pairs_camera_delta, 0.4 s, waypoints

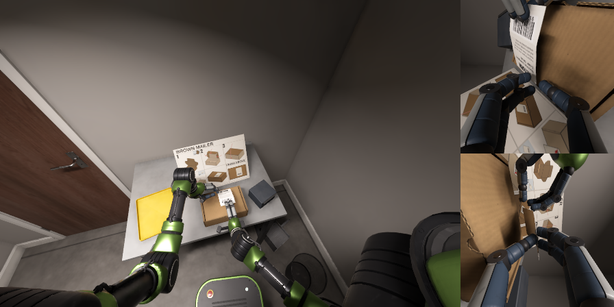R -10 254 838, -26 -69 67, -1 -70 -72, 0, tips 0 -8 145, 12 6 146, -12 6 146. L -88 213 898, 68 27 68, -56 79 25, 8, tips 0 11 145, 12 -18 147, -12 -10 147. Base. Camera 941, 0 -66 -75

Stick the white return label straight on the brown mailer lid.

R: position x=+1 y=+8 z=+8 rotation rx=-0.5 ry=-0.1 rz=-0.7 thumb thumb_x=+0 thumb_y=+6 thumb_z=-3 index index_x=+0 index_y=-6 index_z=-2 middle middle_x=+0 middle_y=-6 middle_z=-2 | L: position x=+7 y=-1 z=+2 grip=-4 thumb thumb_x=+0 thumb_y=+0 thumb_z=+0 index index_x=+0 index_y=+8 index_z=+0 middle middle_x=+0 middle_y=+0 middle_z=+0 | base forward=+0 left=+0 turn_left=+0.0
